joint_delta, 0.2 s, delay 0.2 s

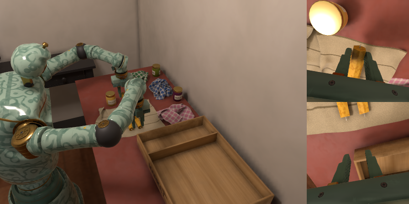R joints 122 33 -100 94 -111 109 -66, 552 -156 105, 0 -1 -100, 100 0 0, 31. L joints 114 30 -91 91 135 -114 9, 560 134 88, 0 0 -100, 100 0 0, 27. Torso joints 197. Base. Camera 308 -1020 906, 28 75 -60, 93 -36 -1

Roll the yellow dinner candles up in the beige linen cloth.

L484468498497477522516494 B500500500
